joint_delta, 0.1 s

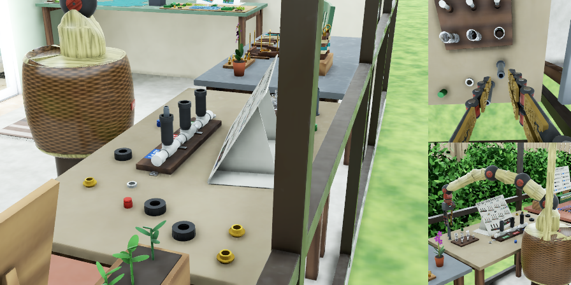R joints -4 57 13 48 0 63 20, 827 62 138, 0 0 -100, 27 96 0, 33. Torso joints 274. Base. Camera 651 -1793 633, -8 92 -38, 100 8 -1

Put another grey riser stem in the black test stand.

R498506506502500488502500 B500500500
